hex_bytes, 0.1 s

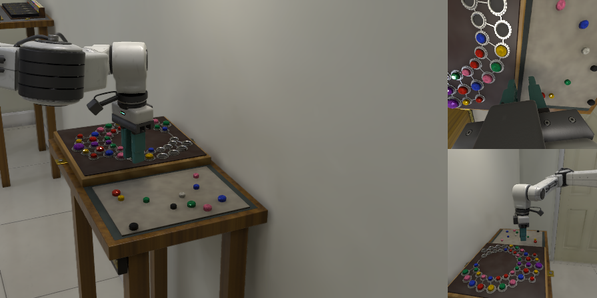R -188 538 1184, 0 100 0, 69 0 -72, 25. Base. Camera 600, 1 40 92, 100 -4 0

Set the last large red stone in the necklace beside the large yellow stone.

7548428227FF80271ABC7800800800
